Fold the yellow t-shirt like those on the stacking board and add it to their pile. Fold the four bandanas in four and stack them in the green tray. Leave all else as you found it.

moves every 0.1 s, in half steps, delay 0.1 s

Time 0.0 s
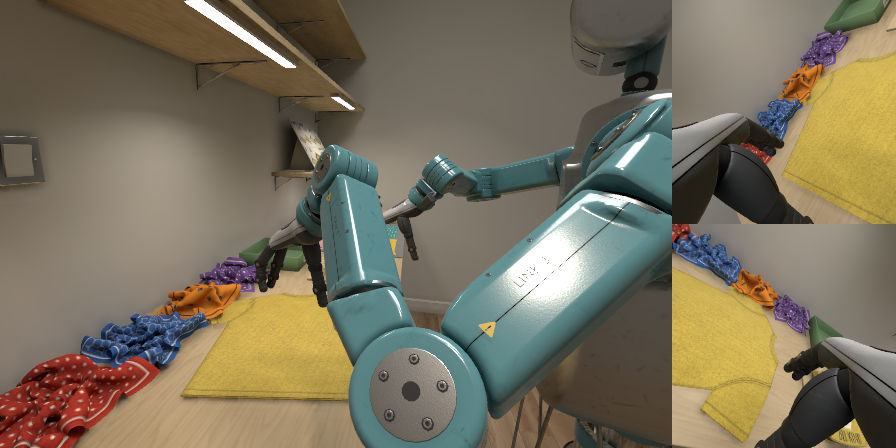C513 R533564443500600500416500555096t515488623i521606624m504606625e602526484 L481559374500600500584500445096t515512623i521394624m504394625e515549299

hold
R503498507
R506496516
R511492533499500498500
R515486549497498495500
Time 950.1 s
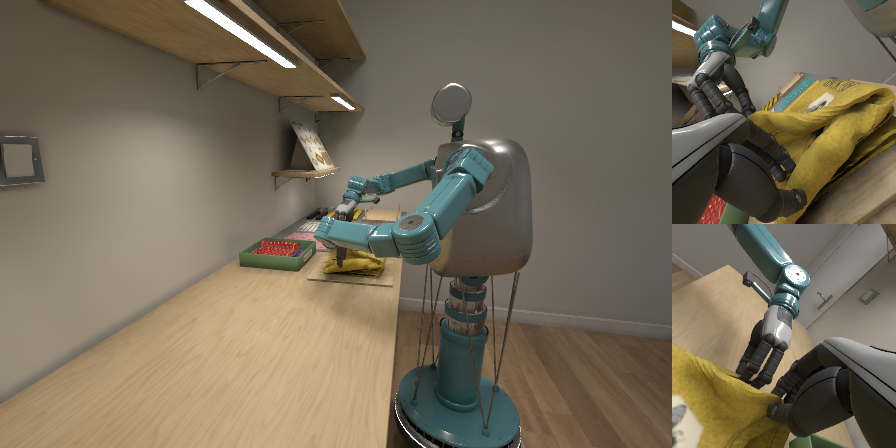C513 R504577535488597480449476417000t516541623i521556624m504556624e552542630 L503594514505593537487537408019t516471624i521437625m504437626e543550424

L501498506t499497500i500504500m500504500
L501498506t500497500
L501498504t500496500
Lt500496499i500503499m500502499
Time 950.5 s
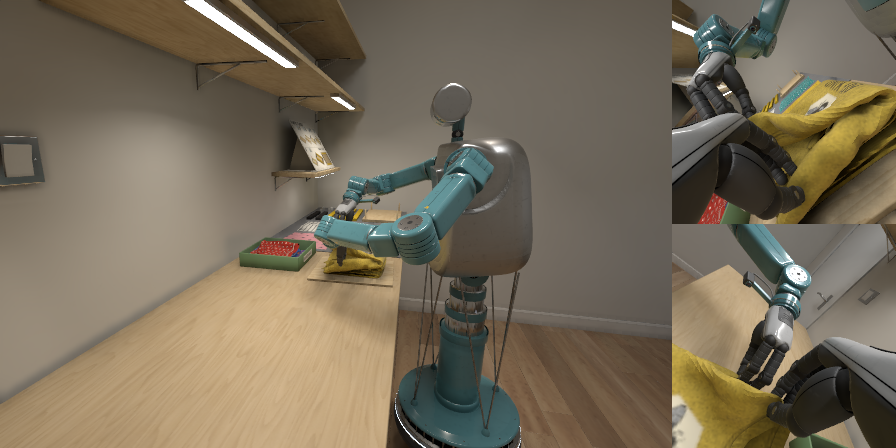C513 R504577535488597480449476417000t516541623i521556624m504556624e552542630 L503594515505593537487537408012t515467624i521441625m504441626e543550425

Lt501491497i499506498m500504498
Lt501488496i499509497m500505498
hold
Lt500494498
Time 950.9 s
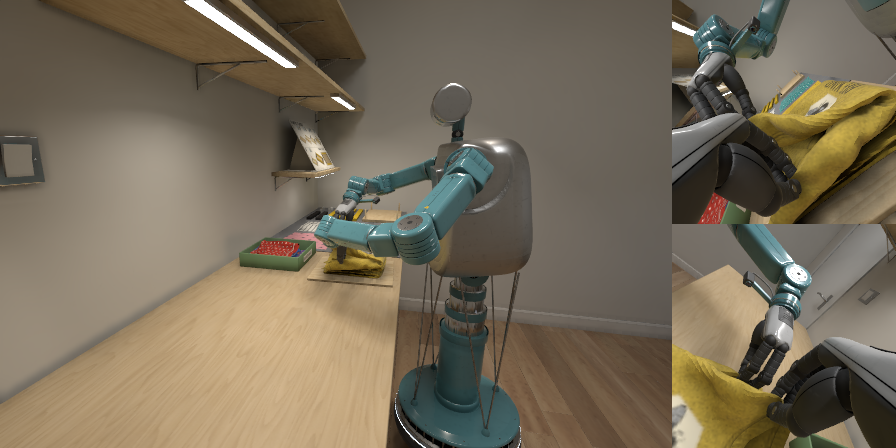C513 R504577535488597480449476417000t516541623i521556624m504556624e552542630 L503593515505593537487537408000t516460622i521446624m504445624e543550425

hold
Lm500501500
Lt500494498
hold
Lm500501500
Lt501493498
Li500506498
hold
Lm500502499
hold
L500498502502500500500
L501496502504500499500m500501500
L501492504508500500500
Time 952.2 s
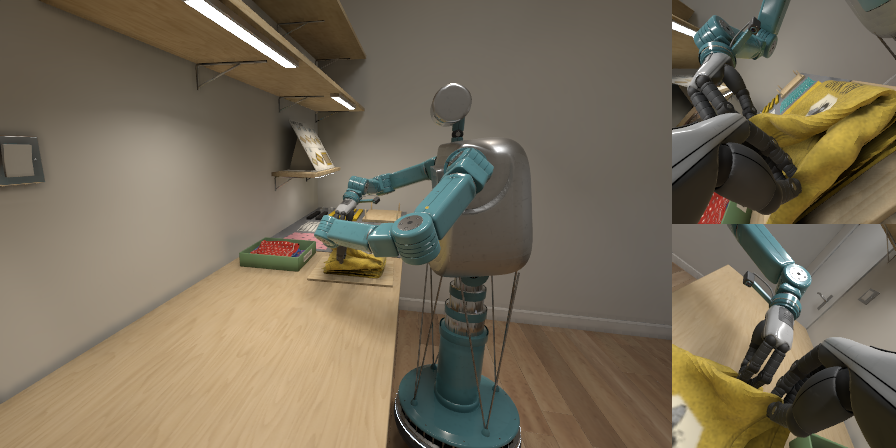C513 R504577535488597480449476417000t516541623i521556624m504556624e552542630 L503593515505593537487538408000t516460623i521445624m504448623e543550425

L501490504511500498500
L501488506513500499500t500493498
L502492509515500497500
L502494511515500497500i499507498e504508501
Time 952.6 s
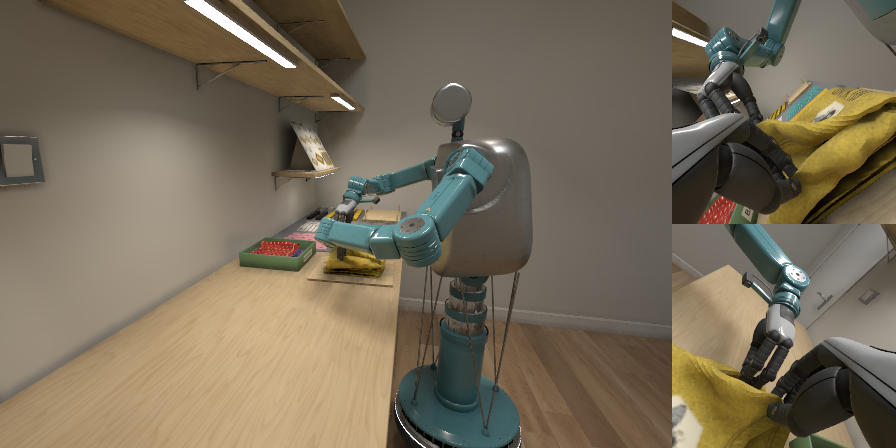C513 R504577535488597480449476417000t516541623i521556624m504556624e552542630 L503591516506589545487545412000t516459623i521445624m504448624e544551425

L502498511515500497500
R500500502 L502500511515500497500t500492498m500501500
L503502513517500498500t500492497
L503502513517500498500t501491497i500508498m500502500
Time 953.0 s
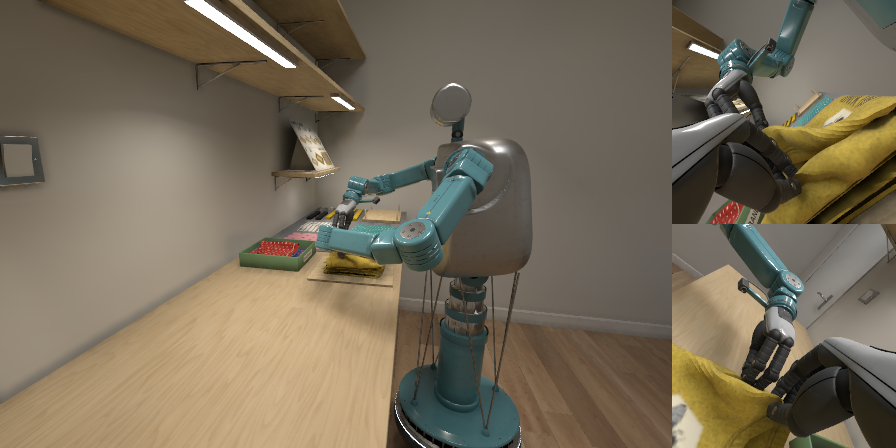C513 R503577535488597480449476417000t516541623i521556624m504556624e552542630 L504590519508584554488555417000t516459623i520445625m504448624e545554425

L503506513513500497500
L501504513511500498500i500509497
L502504511508500500500t501490497m500502499
L501504506506500499500
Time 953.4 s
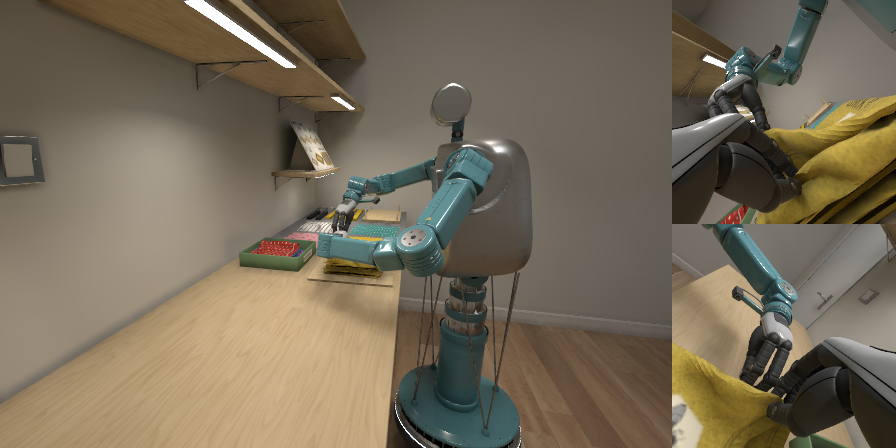C513 R503577535488597480449476417000t516541623i521556624m504556624e552542630 L504591522509578562489563423000t516460623i521446625m504449624e546558428

hold
Lm500502499
hold
L500500500t500490496i499509496
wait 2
R502500500 L500500502i499510497
L499500504502500500500
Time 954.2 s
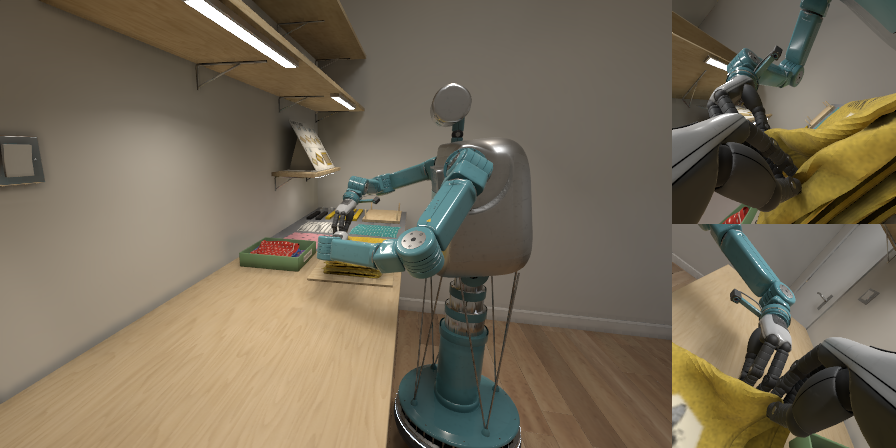C513 R503577535488597480449476417000t516541623i521556624m504556624e552542630 L504591523509577564489564424000t516459623i521446625m504450624e547559429

R501498502 L501502506
L501502506502500499500
R501498502 L500502508504500499500
R503498505 L500504510504500499500
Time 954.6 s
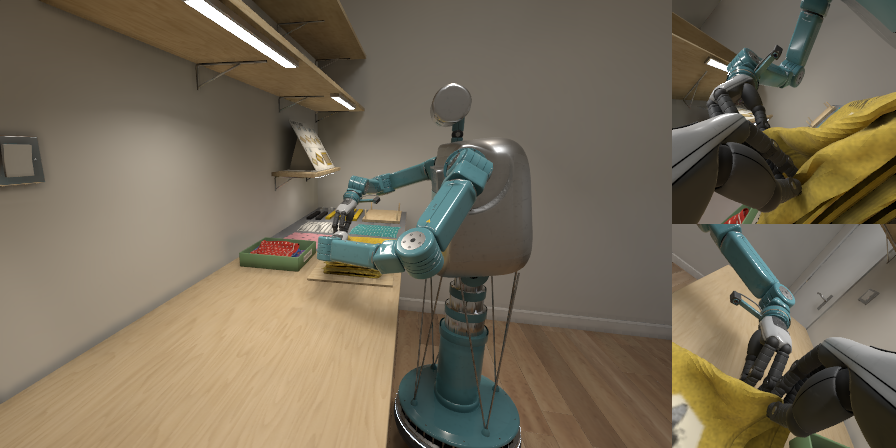C513 R504577535488597480449476417000t516541623i521556624m504556624e552542630 L504591524509576564489565425000t516460623i521446626m504450624e547560430

R503498505 L501504513504500499500
R501498504 L501504513504500499500
R501498504 L500504510
R501498504 L500506510502500500500
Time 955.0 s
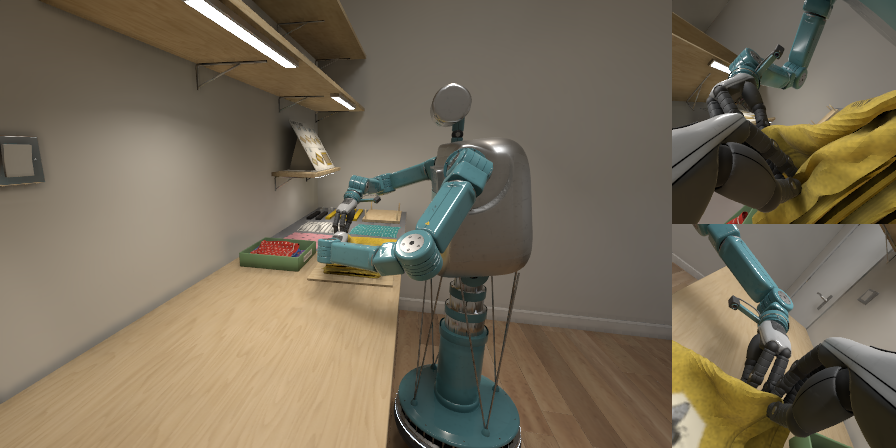C513 R504577536488597480449476417000t516541623i521556624m504556624e553541631 L505592526510574567489568427000t516460623i521446626m504450624e547562432

R503498505 L499506512502500500500
R503498505 L499506512502500499500
R501498504 L500506510
R499498504 L500506508502500500500
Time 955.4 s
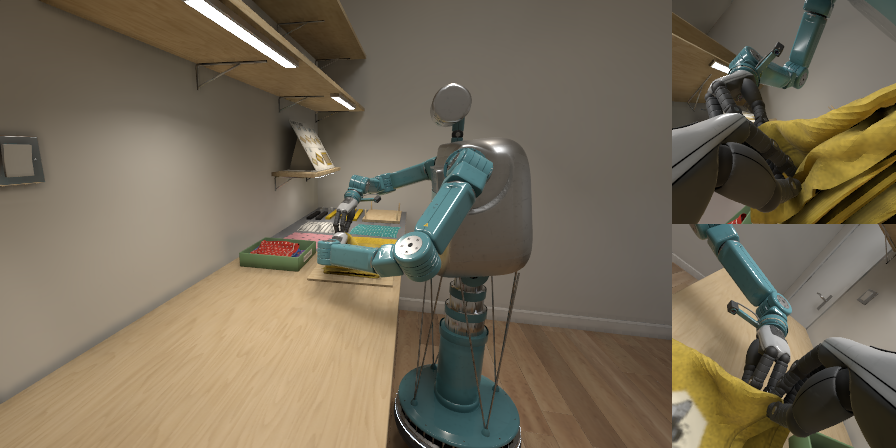C513 R505576537488597480449476417000t516541623i521556624m504556624e553541632 L504593528510573568489569428000t516460623i521446626m504450624e547564434

L501506506
R500500502 L501506504
hold
hold
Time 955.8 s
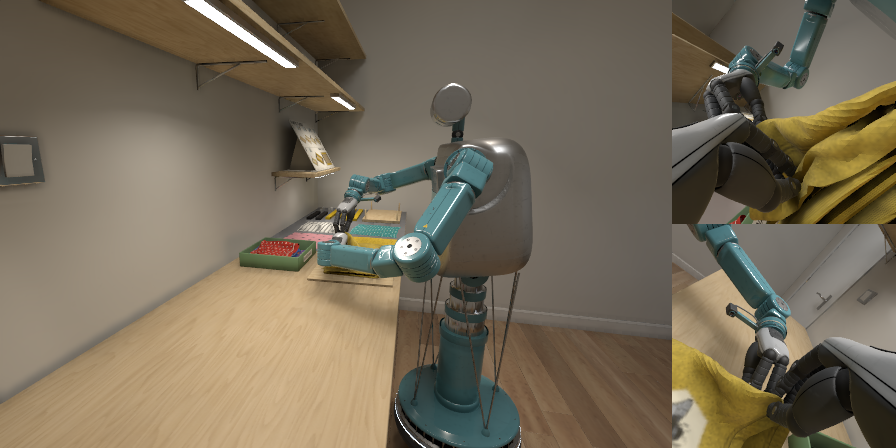C513 R505576537488597480449476417000t516541623i521556624m504556624e554541632 L504593529510572569489569429000t516459623i521446626m504450624e547564435

hold
R500500500
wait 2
Lt500492497i499507497m501500500
L500504500t500497499i500503498m500498501
L500502500t499507501i500494500m500490502
L500498500t499506501i500496500m500493501
L500494500t499510502i500493500m500491501
L498492500t499513502i500494500m500493500
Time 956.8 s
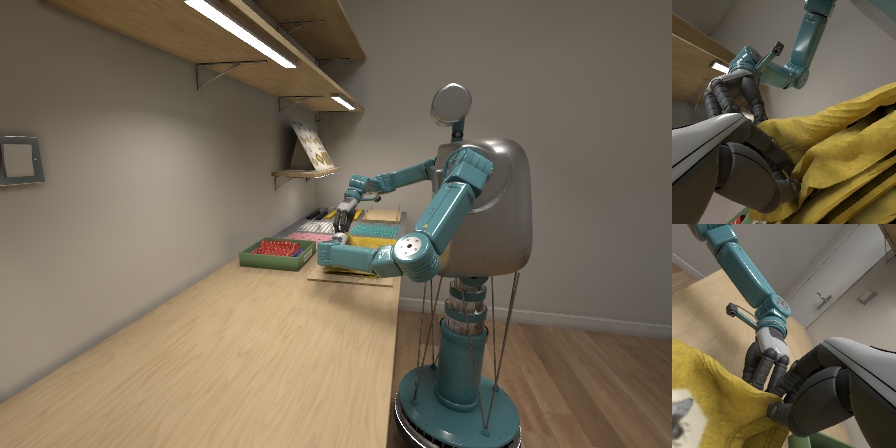C513 R505576537488597480449476417000t516541623i521556624m504556624e554541632 L504593529510572569489569429003t516461623i521442625m504443625e546564434

L499492498t499513501m500495500
L499492496t500511501
L499490494t500509500
L498490491498500500500
